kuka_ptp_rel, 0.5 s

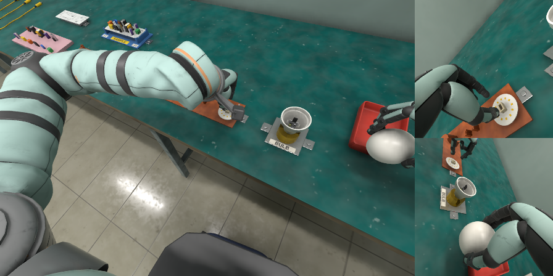R joints 109 95 -81 142 -114 59 -156, 432 -172 118, 0 0 -100, 77 63 0, 50, tips 13 10 105, 17 73 107, 3 71 105. L joints 79 61 -56 134 81 -110 116, 499 121 57, 8 -1 -100, -99 10 -8, 11, tips 12 -23 105, 13 -56 106, 5 -36 62. Torso joints 126. Base. Camera 216 29 411, 43 25 -87, 34 -93 -11

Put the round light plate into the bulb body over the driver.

R: GRIP(34.9)
L: PTP_REL {A1 -3.06, A2 -1.37, A3 -1.48, A4 -0.59, A5 -5.10, A6 1.46, A7 -0.61}
L: GRIP(3.7)
L: SET_thumb({thumb_x -0.1, thumb_y -6.3, thumb_z 0.0})
L: SET_index({index_x 0.6, index_y 6.0, index_z 0.0})
